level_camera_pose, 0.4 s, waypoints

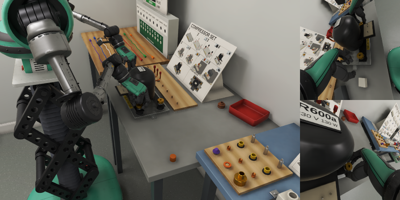R -52 625 926, 0 100 0, 96 0 -28, 27, tips 14 26 124, 23 67 126, 5 69 126, -9 40 59, -22 40 53. L -124 599 1177, 0 100 0, -77 0 63, 31, tips 15 -24 124, 23 -70 126, 6 -70 125, -10 -40 66, -21 -39 59. Base. Camera 1485, 0 55 84, 100 1 0
R487656481500600500596500472027t500500500i500500500m500500500r500500500l500500500 L469650544500600500423500563031t500500500i500500500m500500500r500500500l500500500 B500500500

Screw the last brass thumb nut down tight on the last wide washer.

R487656481500600500592500539031t501499500i500501499m502499499r499501506l500499505
